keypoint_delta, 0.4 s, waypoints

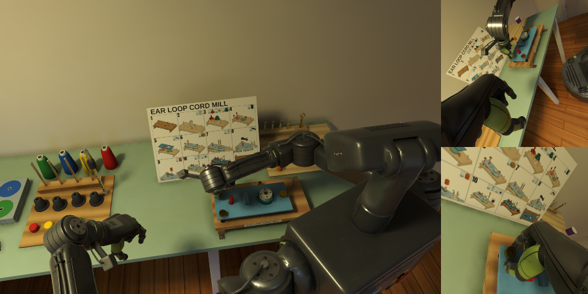R -30 912 683, 0 100 0, 27 0 96, 17, tips 15 24 124, 15 68 126, 7 44 62, -10 42 56, -22 42 51. L -254 774 403, 1 100 0, -61 0 -79, 25, tips 15 -19 125, 15 -74 125, 7 -44 74, -10 -40 66, -21 -39 60. Base. Camera 1770, -2 71 70, 100 3 0

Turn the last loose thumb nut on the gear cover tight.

R500498500503499505497499497t500501500i500501500m500500502r500499500l500500501 L500500500503500504497500497t500500500i500500500m500500500r500500499l499500500 B500500500
